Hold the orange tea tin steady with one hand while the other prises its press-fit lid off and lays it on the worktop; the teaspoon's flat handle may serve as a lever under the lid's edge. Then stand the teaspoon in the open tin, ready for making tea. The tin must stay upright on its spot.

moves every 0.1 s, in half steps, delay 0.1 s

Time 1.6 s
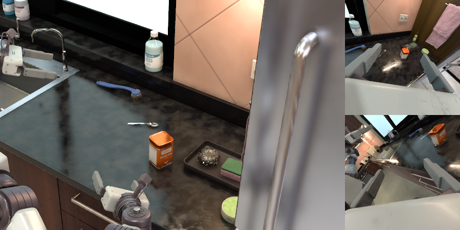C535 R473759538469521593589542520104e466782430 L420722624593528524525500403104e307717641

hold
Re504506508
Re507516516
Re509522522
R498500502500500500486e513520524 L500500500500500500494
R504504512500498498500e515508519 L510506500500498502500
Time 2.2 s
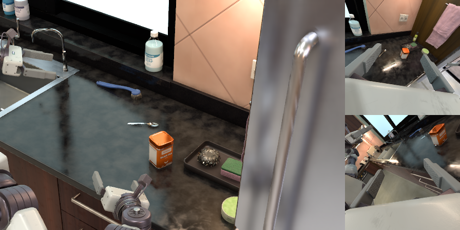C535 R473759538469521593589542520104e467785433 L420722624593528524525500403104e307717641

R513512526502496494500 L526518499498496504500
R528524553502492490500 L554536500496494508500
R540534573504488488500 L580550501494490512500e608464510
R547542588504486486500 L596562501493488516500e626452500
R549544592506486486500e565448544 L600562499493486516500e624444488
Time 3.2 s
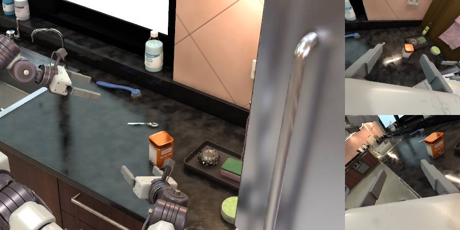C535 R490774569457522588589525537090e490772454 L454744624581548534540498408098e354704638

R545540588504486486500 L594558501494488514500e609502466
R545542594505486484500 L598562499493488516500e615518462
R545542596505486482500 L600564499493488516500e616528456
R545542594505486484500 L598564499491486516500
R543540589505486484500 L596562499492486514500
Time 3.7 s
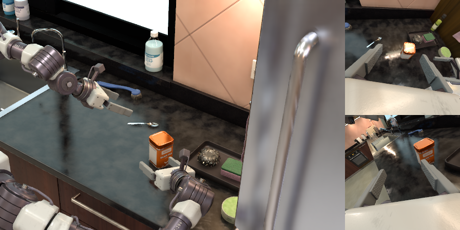C535 R500784589451524584587514547090e498774478 L475758625571559538548498412098e375706630

R541540587504486486500 L592558499494488514500
R535536579504488486500 L582552499494490512500
R532528567502492488500e493426636 L568542498496492510500
R523518545502496490500 L546528500496494506500
R513508524500498492500 L526516497498496504500
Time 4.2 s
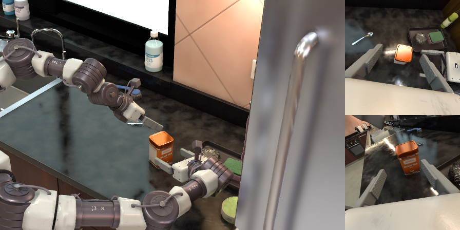C535 R511794610444527578582502558090e500758516 L498773625559570541557500418098e401715614

R504504508 L510504498
R498500504500500498500
R494500500
hold
L496498500
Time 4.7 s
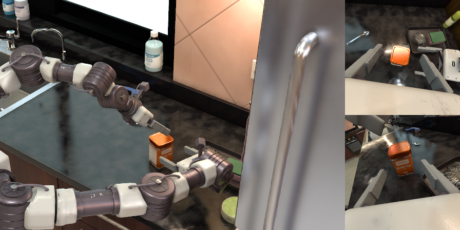C535 R513794612444528578581500559090e500756519 L501774625558570542558500419098e402716612

hold
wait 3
R490496498 L494498500
R488496496 L492496500
R488496496
hold
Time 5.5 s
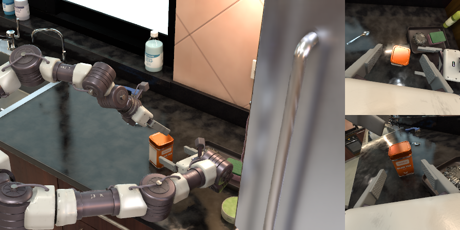C535 R513794612444528578581500558090e500757518 L501774625558570541558500419098e402715613

hold
L498500500
R488504508 L500508500
R481510517500498500500 L502518502500498500500
R469522533 L506534504
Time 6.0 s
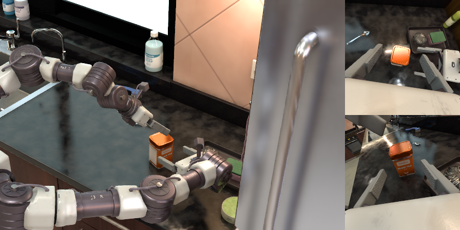C535 R511795613443528578581500559090e500758519 L501776625558570542559500419098e403716612

R463530543500496500500 L510548506500496500500
R454534550 L512552506
R454530552 L512548506500496500500
R458522545500500500500 L506536506
R463514537 L504528502
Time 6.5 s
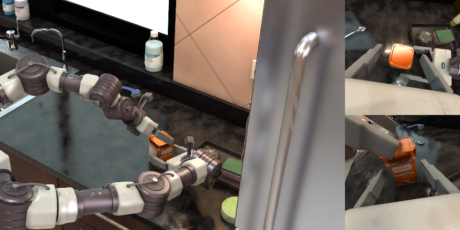C535 R503803625442527576580500561090e495762528 L504787626556571543561500421098e407724611

R475506523 L502518504
R482502513 L500512502
hold
R492498500
R494498498 L496498500
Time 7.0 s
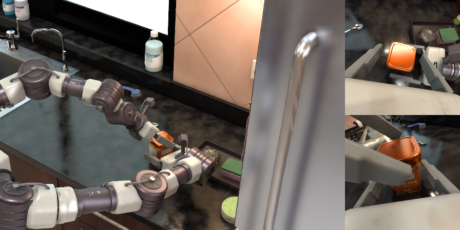C535 R500804629442527577580500561090e494764530 L505790627556571543561500421098e407726611

hold
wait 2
R494496498500500500460 L496498500500500500460
R494496498500500500460 L496498500500500500460
R494498498500500500460 L496498500500500500460
R494498498500500498460 L496498500500500500460
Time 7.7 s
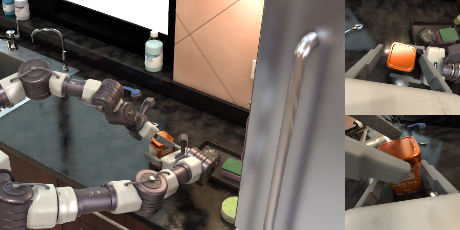C535 R500804629442527576580500561079e494764531 L505790627556571543561500421085e407726611

R494498498500500498460 L496498498500500500460
R494496496500500500460 L496498500500500500460
R494496496500500500490 L496498500500500498490
R494496496500500500490 L496498500500500498490
R494496496500500500490 L496498500500500500490
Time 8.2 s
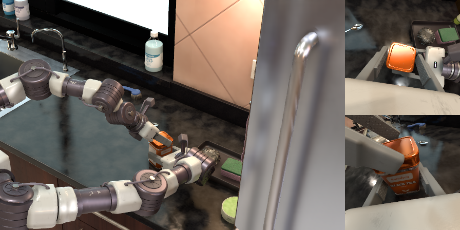C535 R500804629442528576580500561064e494764530 L505790627556571543561500421070e407726611

L496498500500500500500
hold
hold
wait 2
R494498498 L496496500
R494500498 L496492500
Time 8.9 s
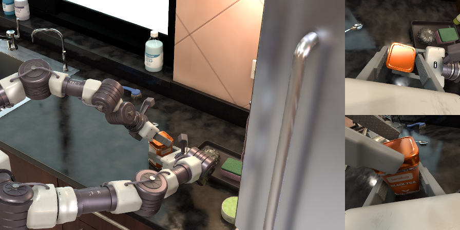C535 R500804629442528576579500561064e494763530 L505790627556571543561500421070e407726611

R494504498 L496486500
R494506496 L496480500
L496480500
L496476500
L496468500
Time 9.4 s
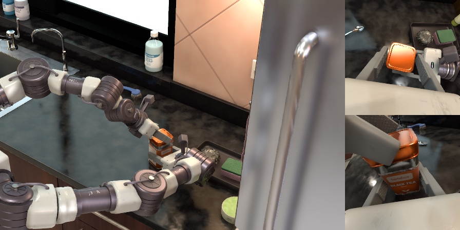C535 R500804629442527577579499561064e494764531 L505786627556571543561500421070e407724610

R494502496 L498464500
L498468500
R494498498 L498476500
L496488498
hold
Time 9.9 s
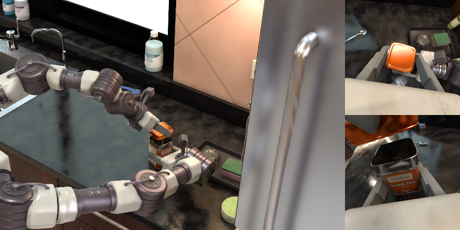C535 R500804629442527577579500561064e494764531 L505780627556571543561500421070e406721610

hold
hold
L484498507500504500500
L469498517500506500500
L443496534500512500500
R492498498 L426500544500518500500
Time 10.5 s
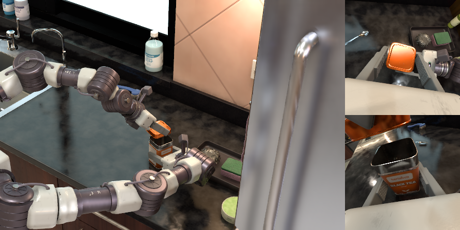C535 R500804629442527576579500561064e494764531 L501780630558571541558500418070e401720616

L416508549500522500500
L420524545498524500500e409514583
L435552536498526500500e420532571
L449578526500528500500
L461596519500528500500
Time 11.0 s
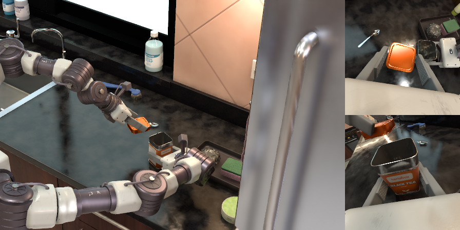C535 R500804629442528577580500560064e494764530 L484789640565571528540500408070e380724635

L465598517500526500500
L467586515500520500500
L472570513500514498500
L480550509500508498500
L486536506
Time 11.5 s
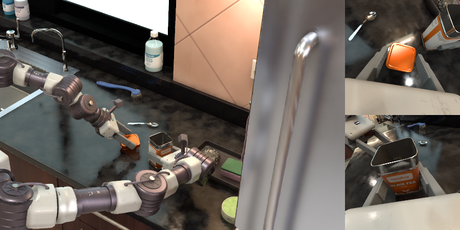C535 R500804629442528577580500561064e494764530 L478809643569570518526500403070e370738643

L492520502
L496512500
hold
hold
L496500500498500500515
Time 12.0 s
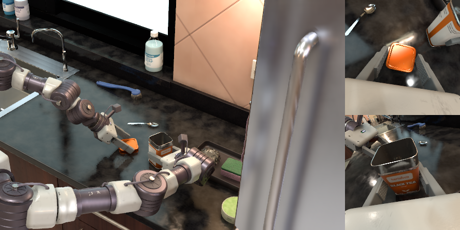C535 R500804629442528577580500561064e494764530 L477812644569570518525501403070e370740643

hold
hold
L498496498500500500500
hold
hold
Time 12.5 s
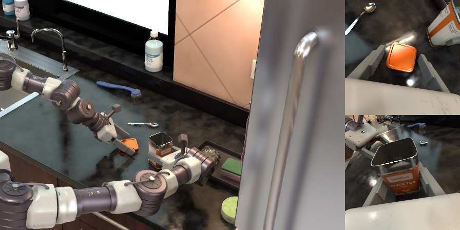C535 R500804629442527577580500561064e494764530 L477812644569571518525500403085e369740644

hold
L496496500
L496492500
L494478500
L494462502500502500500
L495450516500504500500
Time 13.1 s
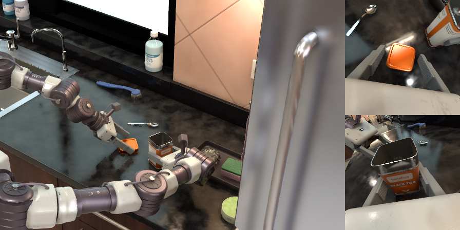C535 R500804629442527577580500561064e494764530 L476808644569570518525500403085e369738644

L495448538500510502500
L498460566500516504500
L499474590500522504500
L498486604500526504500
L498488606500526504500
